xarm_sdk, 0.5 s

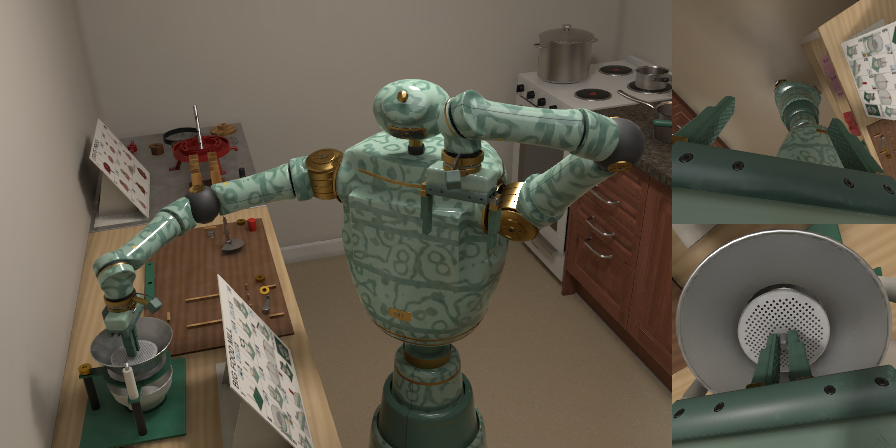R 536 -486 163, 0 0 -100, 89 46 0, 11. L 356 233 545, 7 0 -100, 0 -100 0, 110. Base. Camera 1394 670 1168, -73 -49 -47, -53 85 -6
right.set_servo_cartesian([536.0, -486.4, 162.9, -179.9, -0.1, 117.1])
right.set_gripper_position(83)
left.set_servo_cartesian([355.8, 232.7, 544.8, 179.9, -3.9, 0.2])
left.set_gripper_position(850)
base.move(0.0, 0.0, 0.0)

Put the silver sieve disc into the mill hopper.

right.set_servo_cartesian([536.1, -486.1, 156.2, -179.9, -0.1, 117.6])
right.set_gripper_position(0)
left.set_servo_cartesian([356.0, 232.8, 544.6, 179.9, -3.8, 0.2])
base.move(-0.1, 0.0, 0.0)
